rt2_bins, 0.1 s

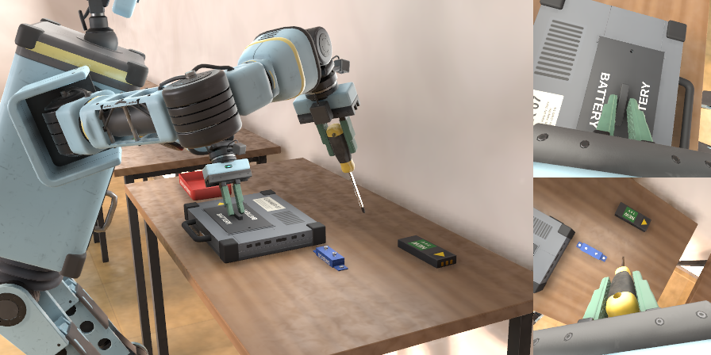R 543 -272 283, 34 12 -93, 78 -60 20, 33. L 373 68 61, 10 -49 -87, -98 -19 -1, 17. Base. Camera 173 -1448 584, 18 94 -28, 98 -20 -5

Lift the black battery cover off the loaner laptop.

0 128 128 128 128 128 128 255 128 128 128 128 128 128 255 128 128 128
